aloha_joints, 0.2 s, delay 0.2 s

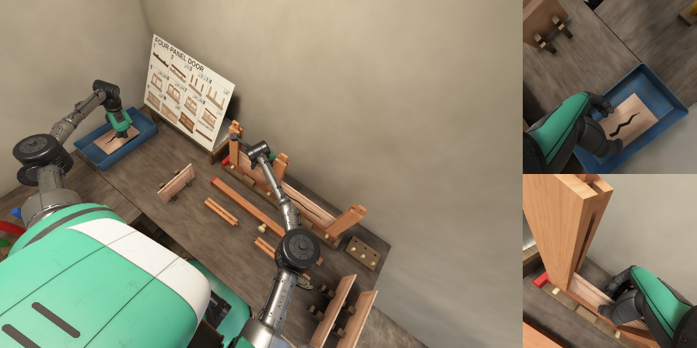R joints 87 -3 -92 54 63 -66 60, 588 119 152, -16 6 -99, 99 8 -15, 8, tips 19 27 125, 23 51 122, 4 49 119, -10 40 66, -22 39 60. L joints 57 76 -58 53 79 -86 -119, 358 713 118, -4 66 -75, 14 75 65, 51, tips 15 -14 124, 24 -80 125, 6 -80 125, -10 -40 66, -22 -39 59. Torso joints 306. Base. Camera 139 -117 964, 45 21 -87, 59 -80 12
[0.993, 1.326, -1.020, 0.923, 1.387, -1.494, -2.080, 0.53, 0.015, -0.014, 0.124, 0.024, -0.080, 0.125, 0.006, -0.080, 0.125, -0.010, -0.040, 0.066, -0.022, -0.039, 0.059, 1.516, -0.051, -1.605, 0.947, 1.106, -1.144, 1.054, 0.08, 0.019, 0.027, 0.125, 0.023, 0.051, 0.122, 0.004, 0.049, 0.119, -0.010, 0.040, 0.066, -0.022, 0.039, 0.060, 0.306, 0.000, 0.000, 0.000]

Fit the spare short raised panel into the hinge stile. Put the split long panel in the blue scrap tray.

[0.994, 1.325, -1.020, 0.922, 1.385, -1.495, -2.080, 0.53, 0.015, -0.014, 0.124, 0.024, -0.079, 0.125, 0.006, -0.079, 0.125, -0.010, -0.040, 0.065, -0.022, -0.039, 0.059, 1.502, -0.028, -1.602, 0.975, 1.101, -1.123, 1.068, 0.00, 0.019, 0.053, 0.118, 0.020, 0.040, 0.117, 0.005, 0.041, 0.115, -0.010, 0.040, 0.065, -0.021, 0.039, 0.060, 0.306, 0.000, 0.000, 0.000]
